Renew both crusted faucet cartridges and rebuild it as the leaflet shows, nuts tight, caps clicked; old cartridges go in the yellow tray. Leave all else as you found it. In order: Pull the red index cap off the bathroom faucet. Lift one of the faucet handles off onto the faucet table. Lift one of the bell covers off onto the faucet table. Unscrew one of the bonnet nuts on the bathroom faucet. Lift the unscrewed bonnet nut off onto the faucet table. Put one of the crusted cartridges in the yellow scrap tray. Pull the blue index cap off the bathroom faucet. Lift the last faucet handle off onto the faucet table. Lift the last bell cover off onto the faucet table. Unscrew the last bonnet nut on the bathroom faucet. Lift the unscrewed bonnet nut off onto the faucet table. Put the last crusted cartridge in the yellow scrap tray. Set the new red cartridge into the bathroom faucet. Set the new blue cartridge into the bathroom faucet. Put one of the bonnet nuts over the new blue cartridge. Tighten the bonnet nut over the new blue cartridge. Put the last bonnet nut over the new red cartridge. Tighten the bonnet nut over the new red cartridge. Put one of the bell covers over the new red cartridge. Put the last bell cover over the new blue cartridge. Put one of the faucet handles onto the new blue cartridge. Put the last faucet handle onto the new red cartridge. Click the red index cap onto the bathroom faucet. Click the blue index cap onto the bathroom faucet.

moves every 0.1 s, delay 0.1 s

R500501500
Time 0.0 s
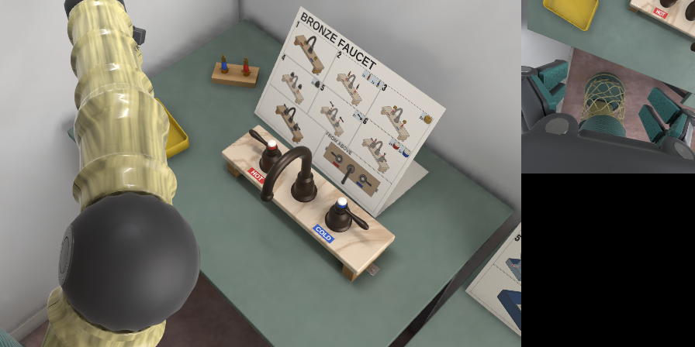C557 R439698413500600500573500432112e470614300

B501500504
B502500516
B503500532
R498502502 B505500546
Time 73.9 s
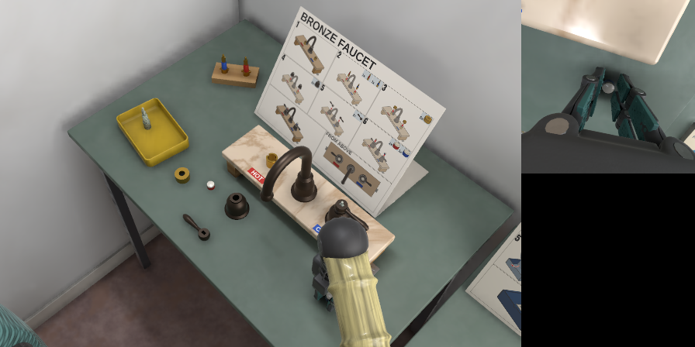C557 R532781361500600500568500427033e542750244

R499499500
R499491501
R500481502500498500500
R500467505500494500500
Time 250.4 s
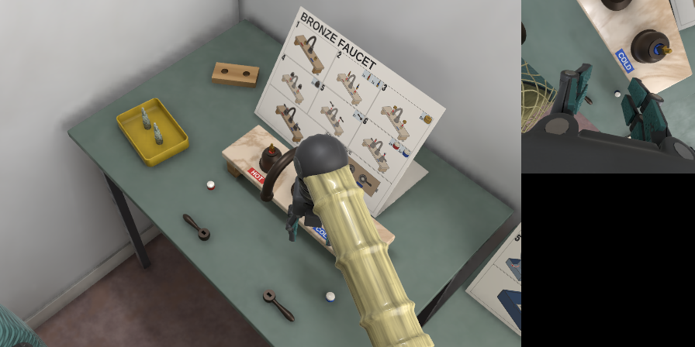C557 R518753379500600500600500499058e551719264

R471533472500465501500
R472533473500466500500
R473532474499467500500
R477528479499473500500e495521485
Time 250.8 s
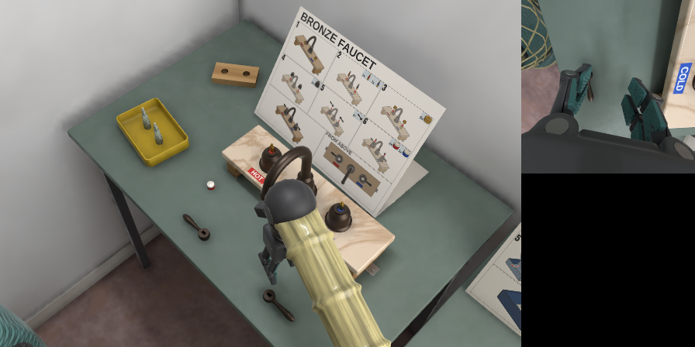C557 R507765368500600500590500544058e549733258

R485523486500482500500e495510489
R492515493500491500500e498502492
R497507498e499499499
R499502500499500501500
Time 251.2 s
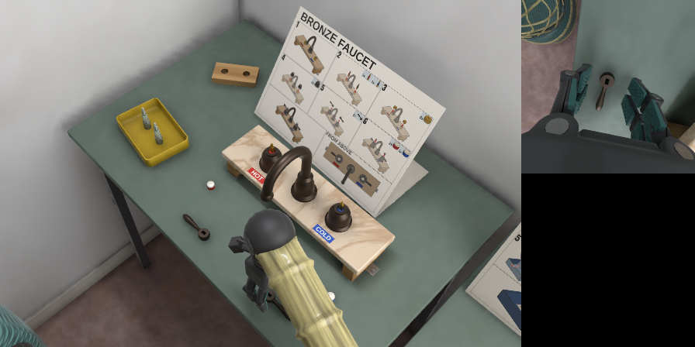C557 R500775361500600500573500568058e547739253

hold
R499501500500500500500
R499505500
R499512500
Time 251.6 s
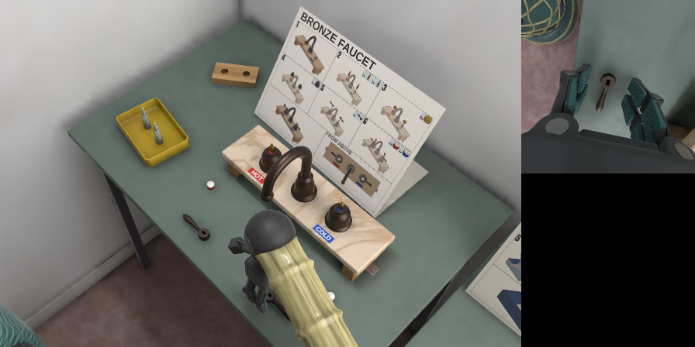C557 R500775361499600500573501568058e547739253

R499515501
R499514501
R499510500
hold
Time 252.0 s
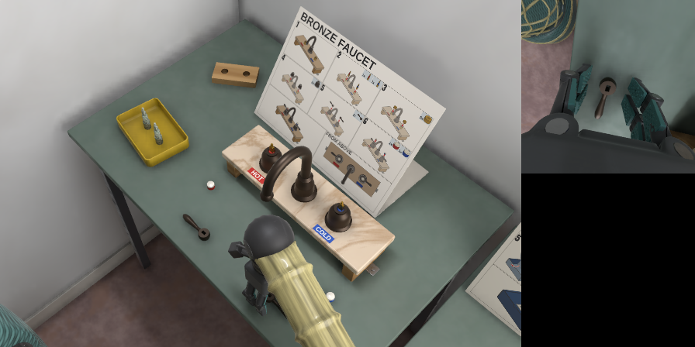C557 R500781362499600500573501568059e547739252

hold
hold
R499501500500500500460
R499501500500500500460
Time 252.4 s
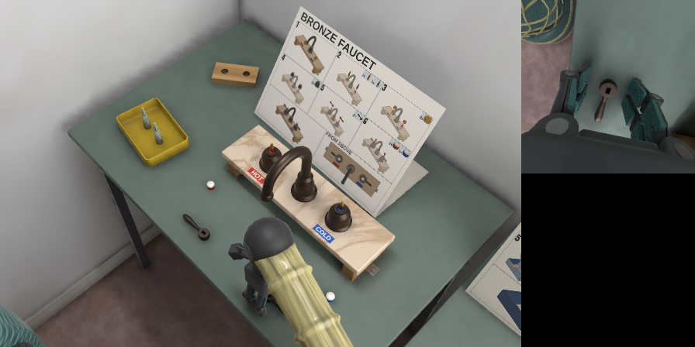C557 R500782361499600500573501568059e547740252

R500501500500500500460
R500500500500500500460
R499500500500500500490
R499501500500500500490
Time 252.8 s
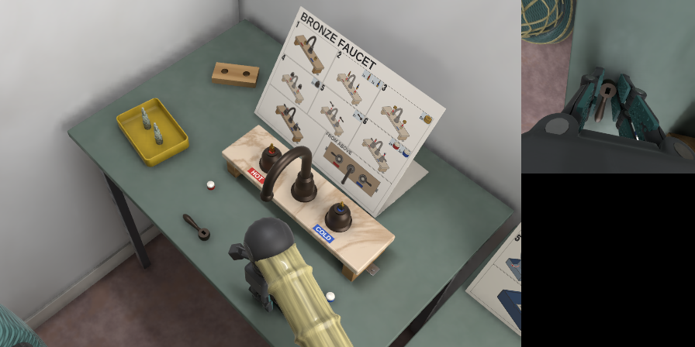C557 R500782361499600500573501568023e547740252

R500497501500500500490
R501490501
R506482506
R514474514
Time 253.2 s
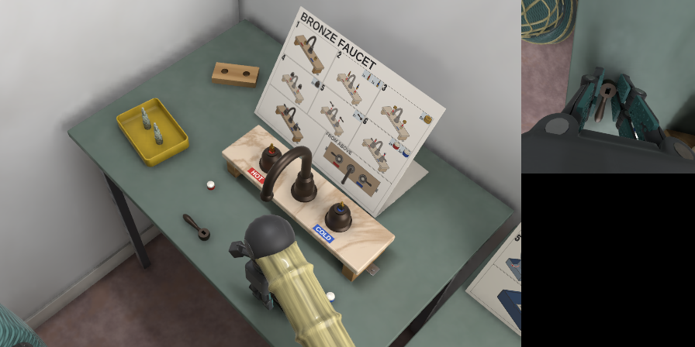C557 R500779362499600500573501568023e547739252

R521468521
R525465525
R527464527
R527464527500500499500
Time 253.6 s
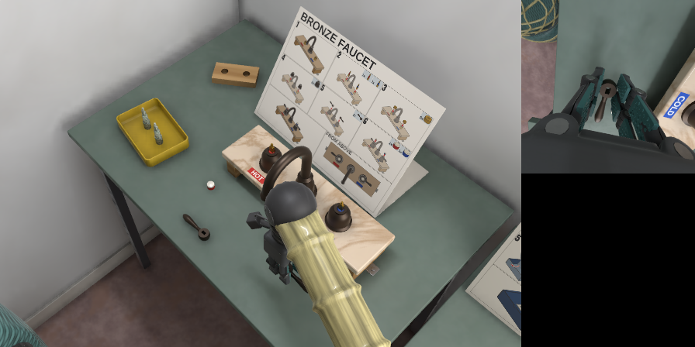C557 R510764371499600499573501568023e550730259

R527463527
R528463528
R528465528
R529469529
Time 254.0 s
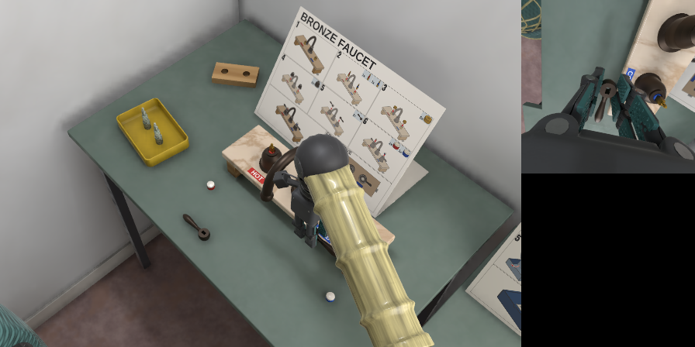C557 R523748383499600499573501568023e551714268

R529476529
R527486527
R521498520
R511510511
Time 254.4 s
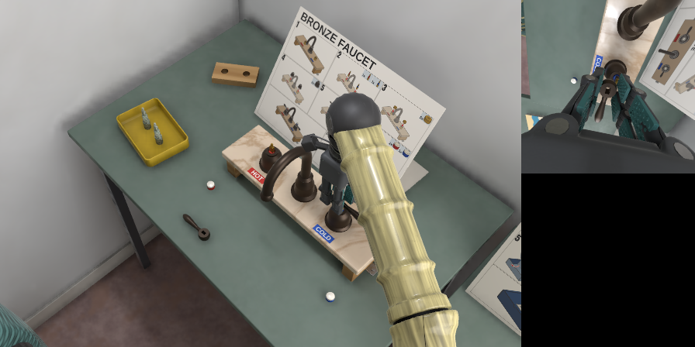C557 R535739395499600499573501568023e551701277

R504513504
R501508501
hold
hold
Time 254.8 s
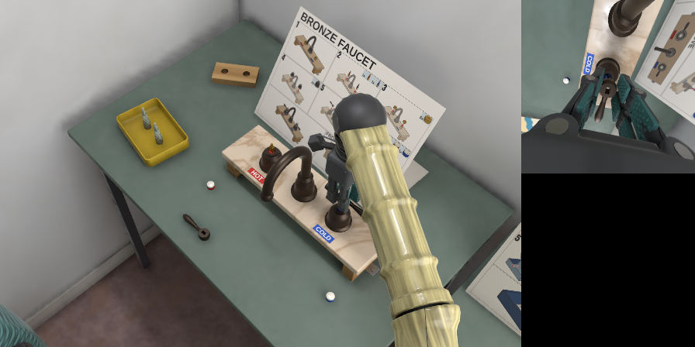C557 R538743397500600500573501568023e551700279

hold
hold
hold
R499501500
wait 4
R498501500500501500500
R498503501500502499500
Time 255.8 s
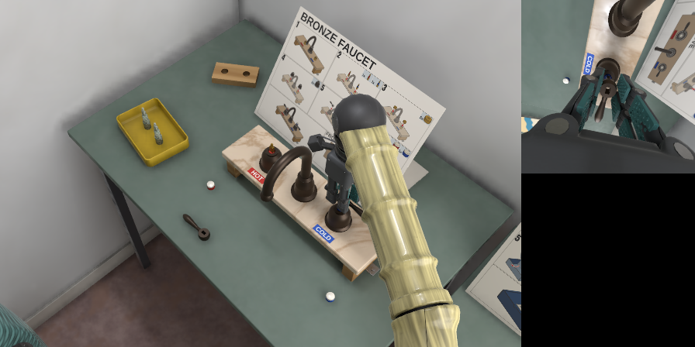C557 R538743397500600500573501568023e551700279

R499505501
R499505500
R499506499
R499506500
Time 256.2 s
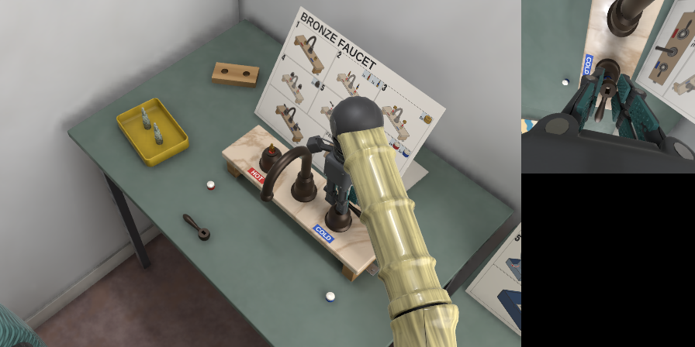C557 R537745397500600500574500567023e551701279

R499506500
R499505500
R499505500
R499506500
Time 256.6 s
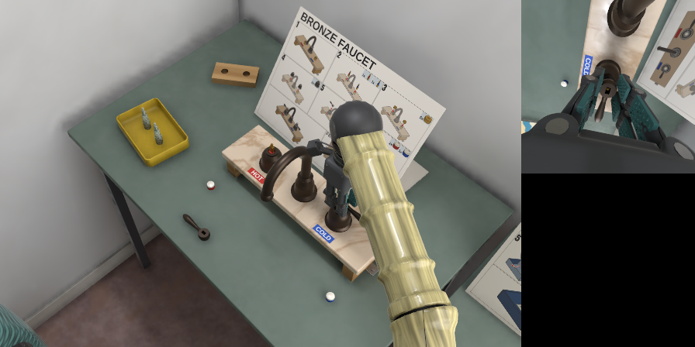C557 R537747397500600500574500567023e551701279

R499506500
R499505500
R499505500
R499505500
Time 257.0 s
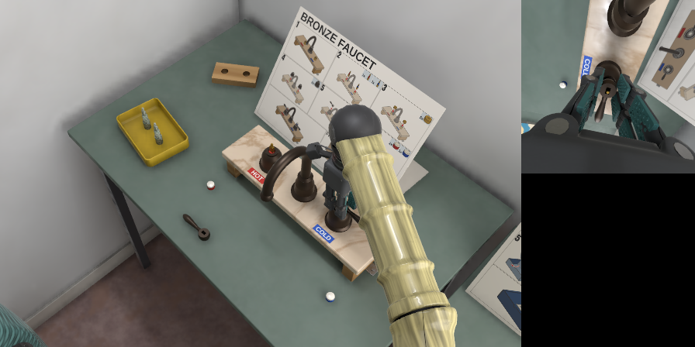C557 R537750397500600499574500567023e551702278

hold
hold
R500501500500500500519
hold
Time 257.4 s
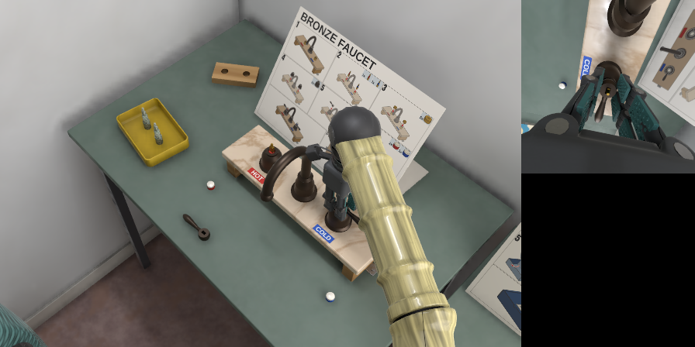C557 R537751397500600500574500567024e551702278

hold
hold
R499499500
R499491500
R498482500
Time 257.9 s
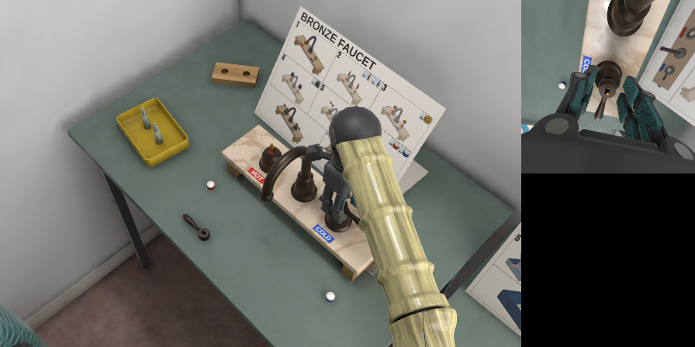C557 R537750397500600499574500567042e551702278

R497473499500502500500
R494471496500506500500
R488482490500515500500
R481497484500524500500
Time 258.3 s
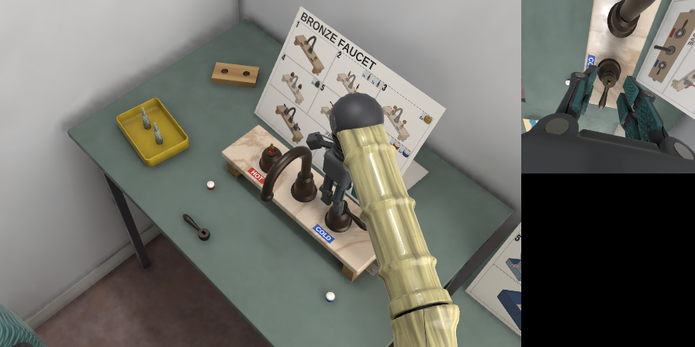C557 R536740396500600500577500564042e551699278

R475508478500532500500
R471514474500538501500
R468516472500541501500
R467518472499542501500
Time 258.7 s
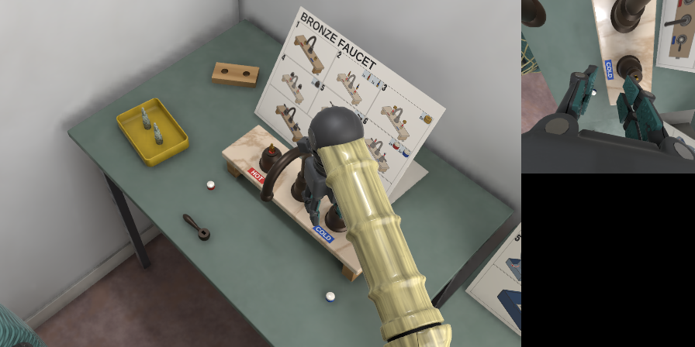C557 R526742388500600500597500523042e551706272

R467519473499542501500
R465520475499542501500
R463519480500542501500
R461518488500541501500
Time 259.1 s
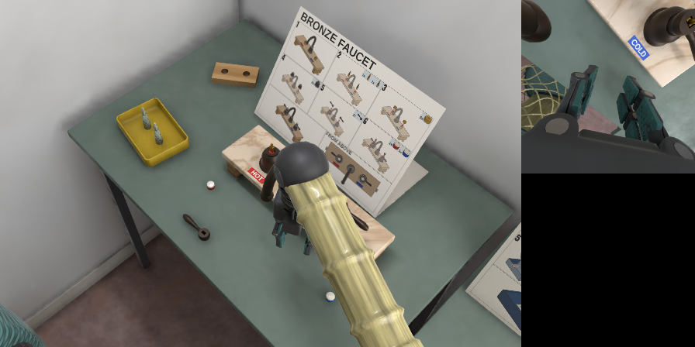C557 R509750375500600500588500453042e551718265

R459518495499540501500
R459518503499540501500
R460518509500540501500e501468524
R462518516500541501500e499461534
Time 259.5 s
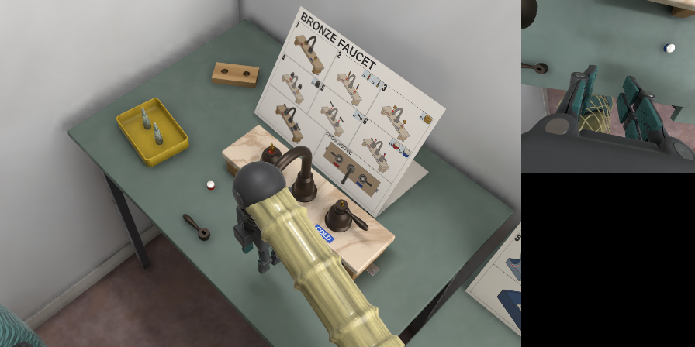C557 R494757373500600500552499415042e551712268

R465519523500542501500e496453543
R467519529501543501500e493452548
R467519532501543501500e490455554
R474515526501535501500
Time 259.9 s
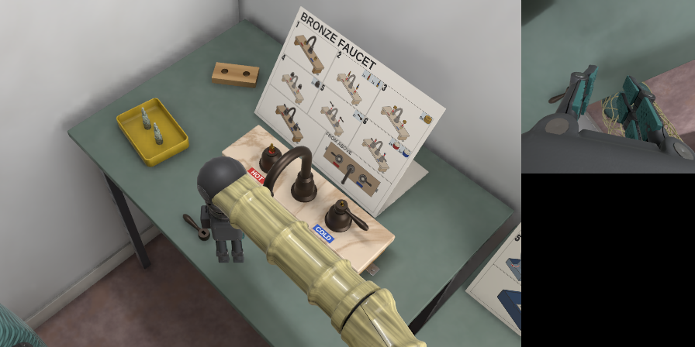C557 R479764382500600499491499400042e550692287

R485509515501519501500
R494504506501508501500
R497503504501505501500
R496503504500504501500
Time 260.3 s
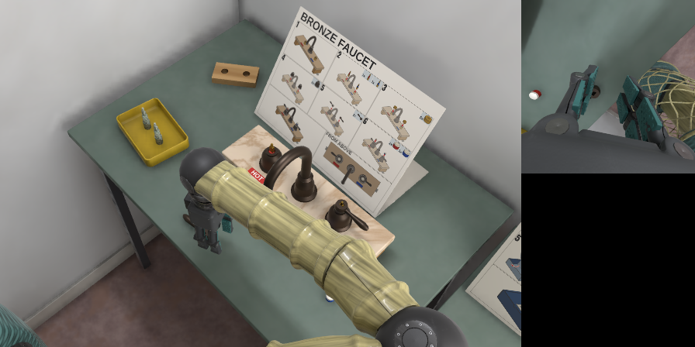C557 R472769390500600499457499410042e546682301

R496503504500504500500
R496503504500505500500
R496503504500505500500
R496503504501504500500
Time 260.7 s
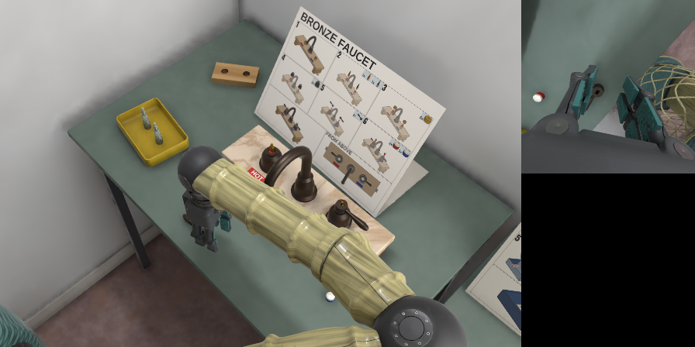C557 R471769391500600499451499413042e546680304

R497502503501504500500
R497502503500505500500
R496503504500505500500
R495503504500504500500e495490506
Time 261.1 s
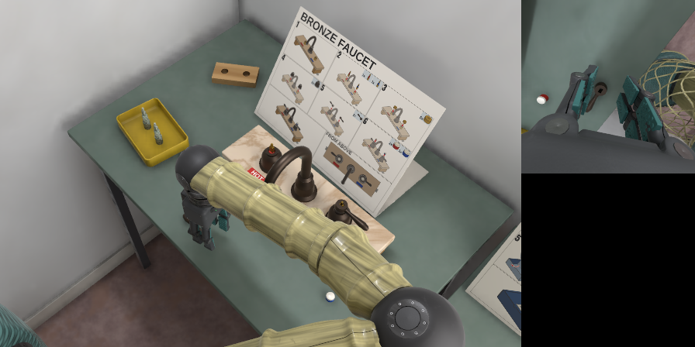C557 R469770393500600500445500417042e544678307

R496503503500504500500e493485505
R496502503500504500500e490479506
R491504504499503501500e479459514
R489505503499503501500e463437519
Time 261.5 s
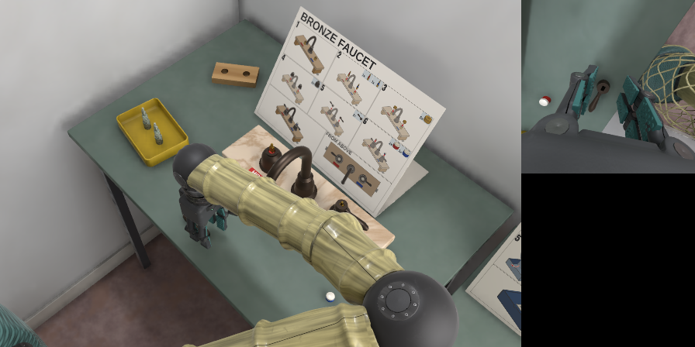C557 R467772395499600499440499420042e539667312

R494503503500504500500e451426516
R501501503501507499500e448432512
R501504505501509499500e454449516
R496508506500509500500e454458523
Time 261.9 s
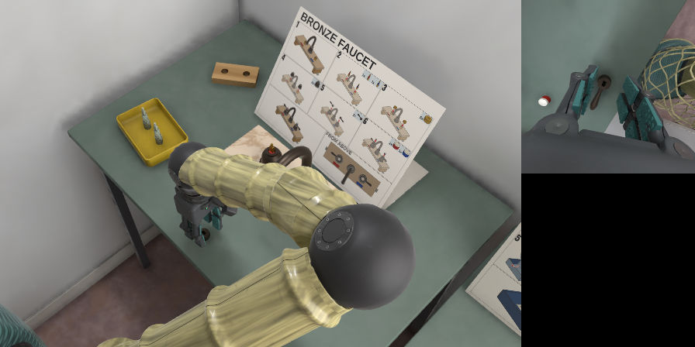C557 R465773396499600499435499424042e523644318

R495509506500507500500e454463524
R497504504500504500500e471478513
R499501501e491493502
Re500499497
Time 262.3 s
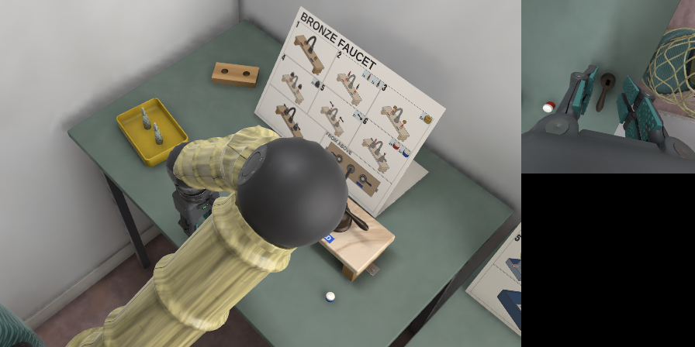C557 R464775398499600499427499432042e505630327

hold
R499503500
R499510499e488493509
R501516499501499500500e479488516
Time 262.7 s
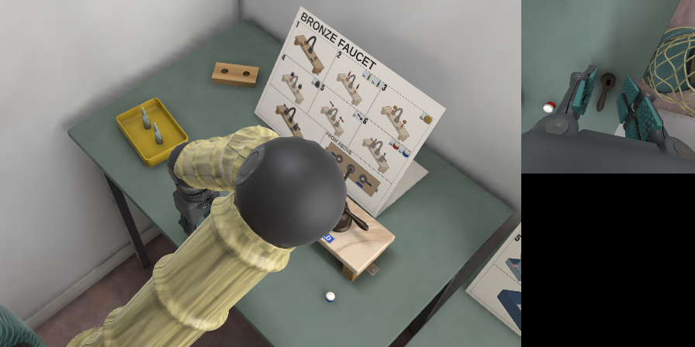C557 R464776398499600499427499432042e503629329

R500515500e480490516
R499511499e486494511
R500506499e493497504
Re499499499
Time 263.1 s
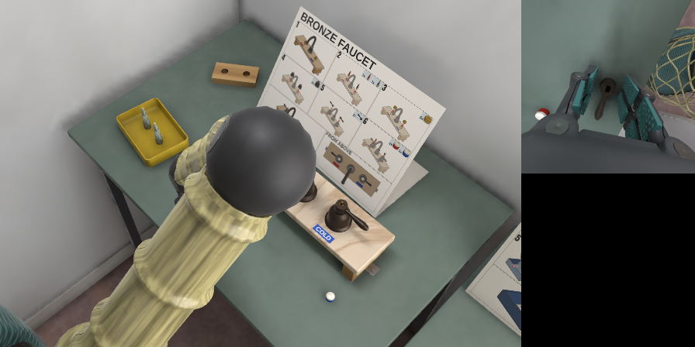C557 R464781398499600500428499431042e497627335

hold
hold
R499501500500500499460
R499501500500500499460
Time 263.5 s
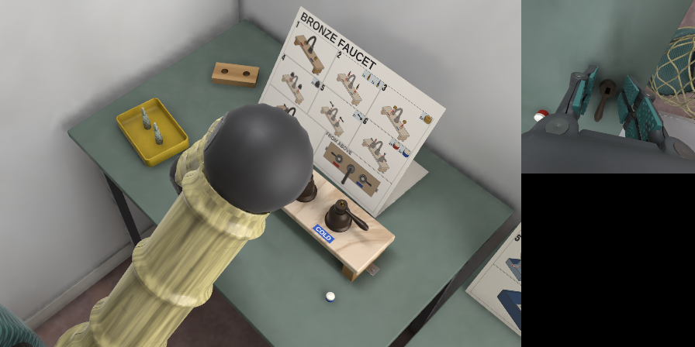C557 R465782398499600500427500431042e496626336

R499501500500500500460
R500501500
R501499500
R501492501e495493491
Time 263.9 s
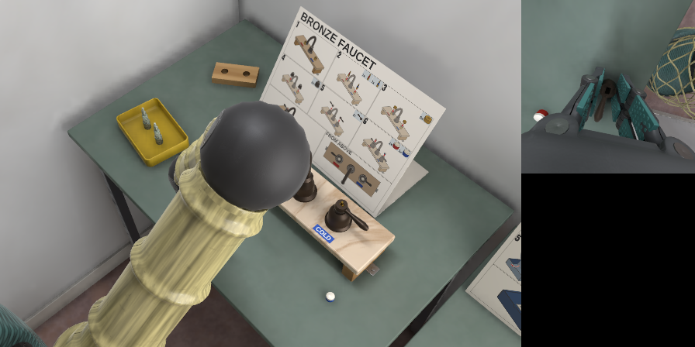C557 R465782398500600500428500431023e496626336

R503484504e487486488
R511475512e483483485
R520470519e486485483
R526467525
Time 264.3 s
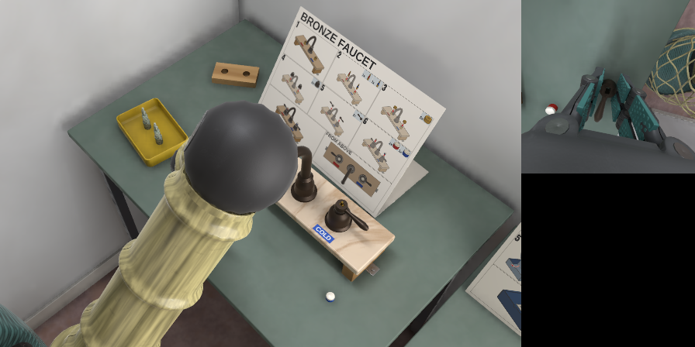C557 R467775400500600501428500431023e492621332

R528465528
R529465528e514504483
R528465528500501499500e512504486
R528465528e509504491
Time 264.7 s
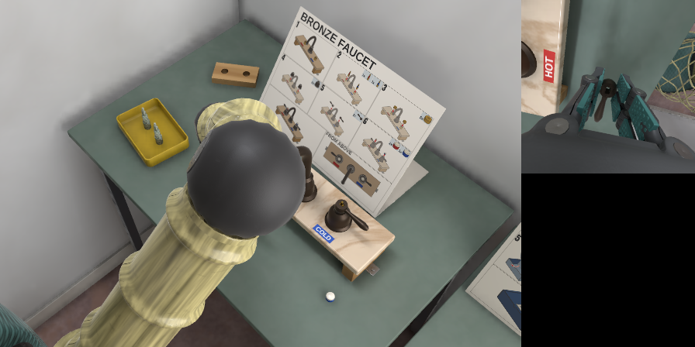C557 R479759412499600500428499431023e495621324

R529466528e508504495
R530468530e507505500
R530473530e506507506
R528483528e506508510
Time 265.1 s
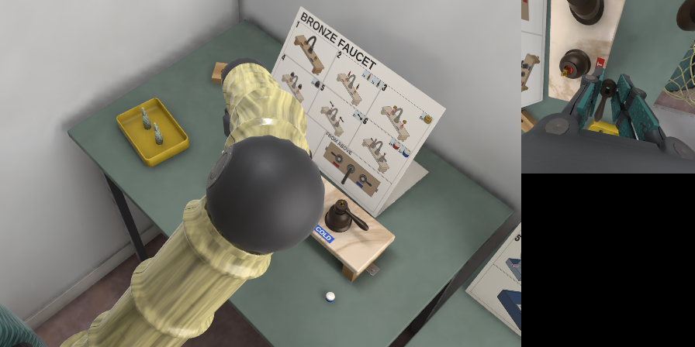C557 R492744424500600500427500432023e499623322

R523493523e505508512
R514506514
R506513507
R501510502
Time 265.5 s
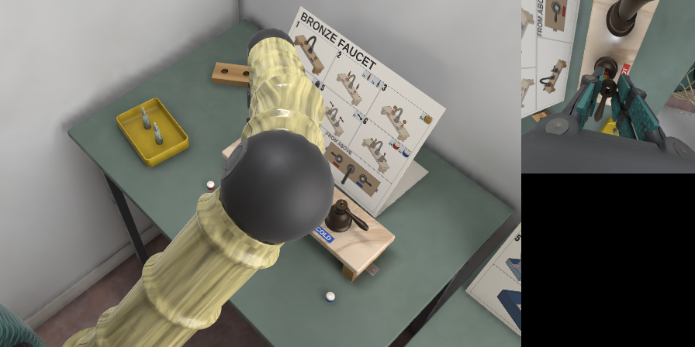C557 R503740434499600500427499432023e502627327

hold
hold
hold
hold
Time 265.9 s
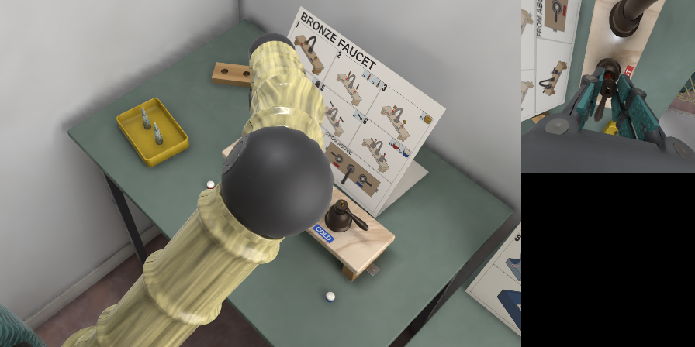C557 R503743434500600500427500432023e502628329

R500502499502500501500
R499503498504500502500
R500504498
R500505500
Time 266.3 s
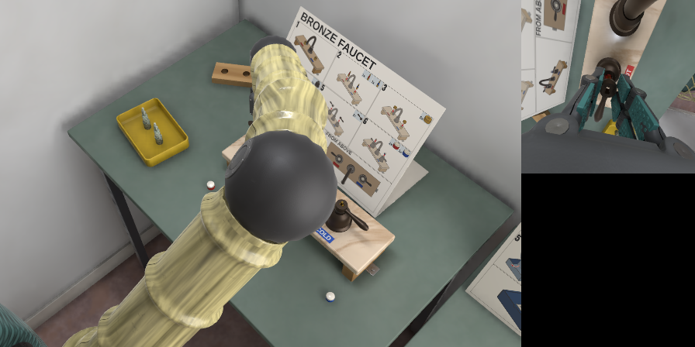C557 R503744434498600503427501432023e504628326

R499506500
R499506500
R500506499
R500506500
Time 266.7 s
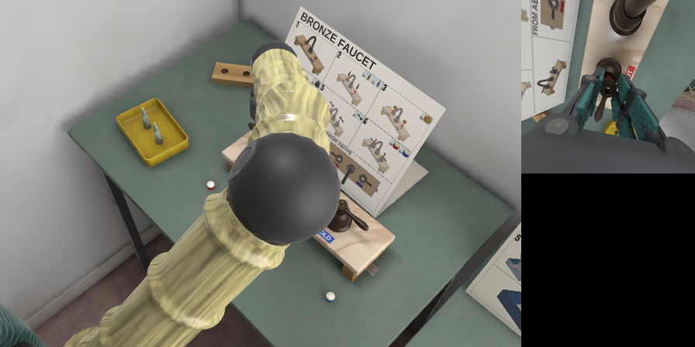C557 R503746434498600503427501432023e504629327

R499506500e503502501
R499506500e503502501
R500507500e501502501
R500507500e500501501
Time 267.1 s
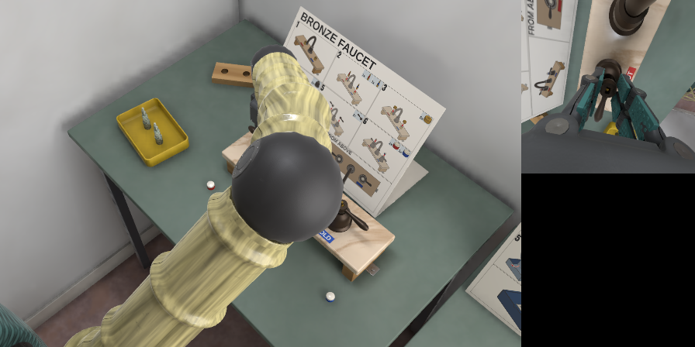C557 R503748434498600503427501432023e505629328

R499506500e500501501
R499505500
hold
hold
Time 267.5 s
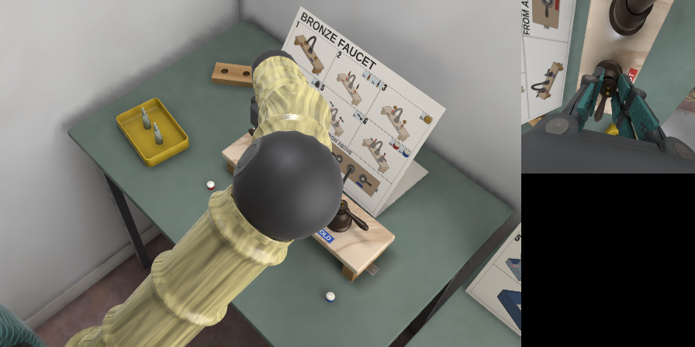C557 R503751434498600503427501432023e505630329

R500501499500500500515
hold
hold
hold
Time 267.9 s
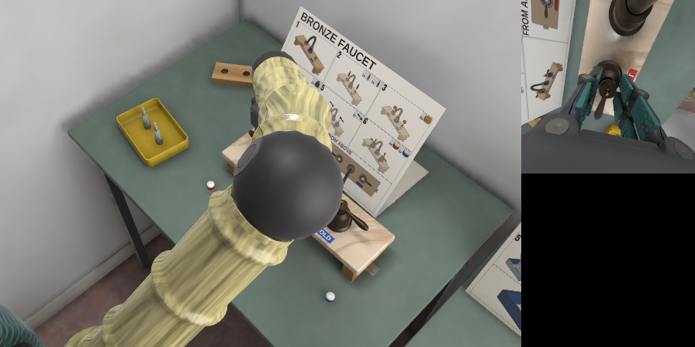C557 R503751434498600503427501432038e505630329

hold
R499494500
R499484500
R497476500500497499500e498494488
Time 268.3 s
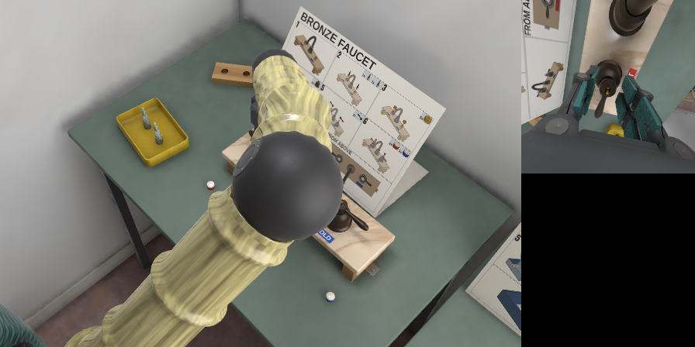C557 R503749434498600503427501432038e504630329

R494474499500494499500
R487483499500484499500
R477497499499472499500e508505496
R469508498499462499500e514511501
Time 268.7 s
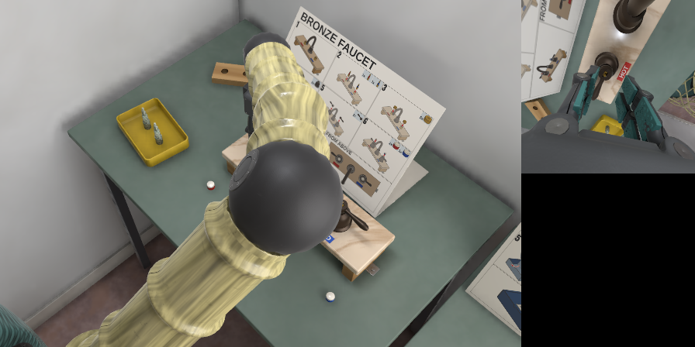C557 R499740433499600504441502420038e504628324

R464512497499455499500e514513504
R462519496499453498500e514516509
R462529497499454499500e513519516
R464538498499456500500e512521521
